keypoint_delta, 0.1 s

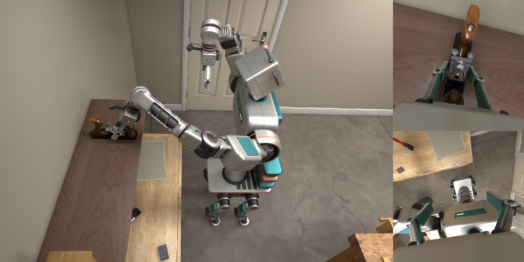R 94 824 1032, 0 100 0, -3 0 100, 144. L -324 973 806, -53 85 -1, -3 0 100, 56. Camera 1474, 5 76 65, 100 -6 0

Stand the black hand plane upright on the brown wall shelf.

R501500501501499494500499503 L501503500500500491500500511
